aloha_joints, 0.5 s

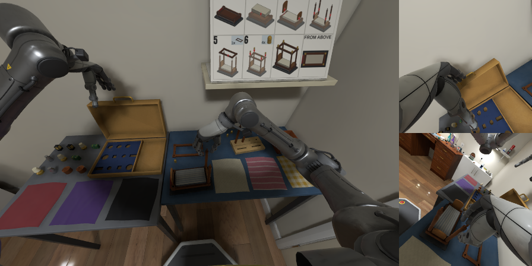R joints 41 38 -32 129 84 -86 -15, 479 -59 175, -3 4 -100, -8 100 4, 28, tips 15 29 134, 26 73 135, 7 72 135, -11 44 71. L joints 52 63 -19 123 63 -103 52, 619 320 372, 0 0 -100, -100 0 0, 104, tips 9 10 133, 25 -112 135, 7 -113 135, -11 -113 131. Torso joints 710. Base. Head -4 45. Camera 137 -5 631, 70 -5 -71, -7 -100 0
[0.913, 1.100, -0.334, 2.138, 1.102, -1.789, 0.911, 1.00, 0.009, 0.010, 0.133, 0.025, -0.112, 0.135, 0.007, -0.113, 0.135, -0.011, -0.113, 0.131, 0.717, 0.671, -0.553, 2.251, 1.461, -1.501, -0.267, 0.27, 0.015, 0.029, 0.134, 0.026, 0.073, 0.135, 0.007, 0.072, 0.135, -0.011, 0.044, 0.071, 0.710, 0.000, 0.000, 0.000, -0.069, 0.785]

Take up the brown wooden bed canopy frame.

[0.912, 1.100, -0.334, 2.139, 1.102, -1.789, 0.911, 1.00, 0.009, 0.010, 0.133, 0.025, -0.112, 0.135, 0.007, -0.113, 0.135, -0.011, -0.113, 0.131, 0.750, 0.678, -0.532, 2.258, 1.498, -1.516, -0.239, 0.29, 0.015, 0.028, 0.134, 0.026, 0.073, 0.135, 0.007, 0.074, 0.135, -0.011, 0.044, 0.071, 0.710, 0.000, 0.000, 0.000, -0.069, 0.784]
